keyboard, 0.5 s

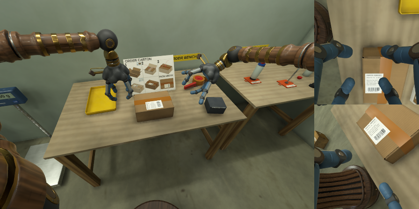R 190 463 607, -75 64 -15, 63 77 12, 79, tips 0 -49 179, 146 0 158, 0 50 179, -140 0 163. L -202 465 556, 0 100 1, -83 0 55, 77, tips 0 49 179, 48 0 179, 0 -48 179, -48 0 179. Base. Head 9 45. Camera 733, 0 71 71, 100 0 0

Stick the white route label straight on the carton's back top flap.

L> a9 r5 s3 z13 thumb 0 3 0 index 3 0 0 middle 0 -3 0 ring -3 0 0
